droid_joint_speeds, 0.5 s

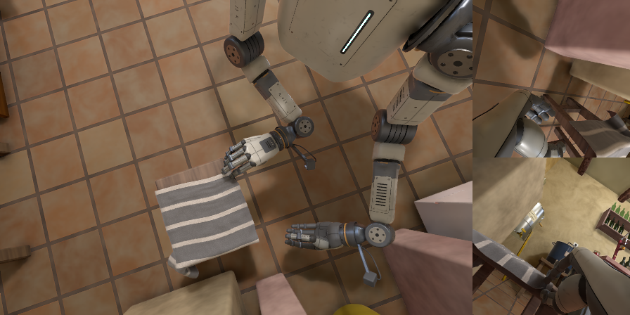R joints 12 0 -80 73 -81 -102 103, 385 2 302, 79 -34 -52, 47 -20 86, 19, tips 16 33 125, 21 55 126, 4 79 126, -12 56 122, -28 58 109. L joints -1 12 27 81 62 -75 73, 434 241 249, 51 -85 -8, -23 -22 95, 46, tips 15 -17 125, 21 -77 126, 4 -78 125, -12 -78 122, -27 -80 109. Torso joints 60. Camera 431 51 977, -12 -10 -99, -60 80 -1

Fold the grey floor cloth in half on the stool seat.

[0.01, 0.02, 0.00, 0.05, 0.00, 0.00, -0.04, 1.00, -0.001, 0.015, 0.000, 0.000, -0.009, -0.002, 0.000, 0.000, 0.000, 0.000, -0.014, 0.000, 0.000, -0.012, 0.000, -0.12, 0.00, -0.05, 0.01, 0.29, 0.16, 0.35, 0.52, 0.000, 0.000, 0.000, 0.000, 0.000, 0.000, 0.000, 0.000, 0.000, 0.000, 0.000, 0.000, 0.000, 0.000, 0.000, -0.001]
